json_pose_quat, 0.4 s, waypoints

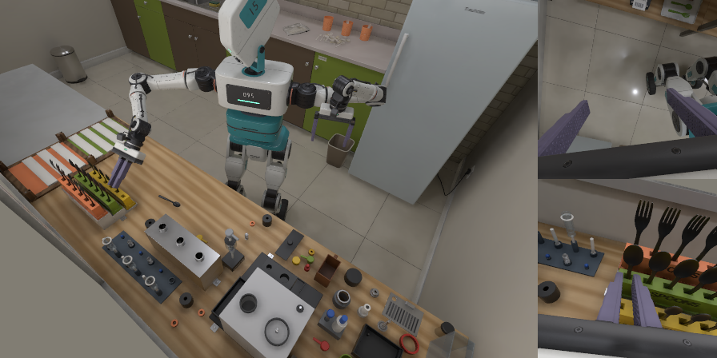R 598 -445 156, 78 -22 -59, -26 -96 1, 15. L 199 380 264, 0 0 -100, 0 -100 0, 128. Base. Camera 1148 314 1016, -65 -13 -75, -24 97 4
{"right": {"position": [0.598, -0.445, 0.156], "rotation": [0.065, 0.884, -0.116, 0.448], "gripper": 0.015}, "left": {"position": [0.199, 0.380, 0.264], "rotation": [0.000, 1.000, 0.001, 0.000], "gripper": 0.128}, "base": [0.000, 0.000, 0.000]}

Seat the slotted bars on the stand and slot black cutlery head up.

{"right": {"position": [0.575, -0.407, 0.143], "rotation": [-0.009, 0.950, 0.048, 0.309], "gripper": 0.020}, "left": {"position": [0.200, 0.380, 0.264]}}
